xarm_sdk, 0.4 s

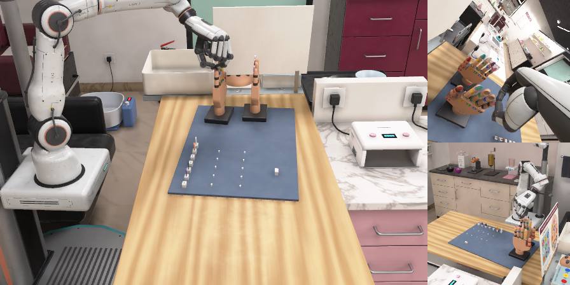R 588 243 212, 6 -24 -97, 97 -22 11, 0, tips 25 56 154, 27 74 157, 9 64 89, -15 61 79, -31 60 72. Base. Camera 714 -1308 823, -8 86 -50, 100 8 -2
arm.set_servo_cartesian([587.9, 243.1, 211.9, 173.6, 12.5, 75.6])
arm.set_gripper_position(0)
arm.move_thumb(24.5, 55.6, 154.1)
arm.move_index(27.0, 74.2, 156.6)
arm.move_middle(9.3, 64.0, 89.3)
arm.move_ring(-14.6, 61.2, 79.2)
arm.move_little(-31.3, 59.8, 71.9)
base.move(0.0, 0.0, 0.0)

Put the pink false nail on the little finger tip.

arm.set_servo_cartesian([587.6, 242.8, 209.4, 173.5, 12.5, 75.6])
arm.move_thumb(25.4, 65.3, 149.6)
arm.move_index(28.6, 65.1, 150.7)
arm.move_middle(9.3, 63.4, 89.7)
arm.move_ring(-14.6, 60.9, 79.2)
arm.move_little(-30.4, 59.3, 72.4)
base.move(0.1, 0.1, 0.0)
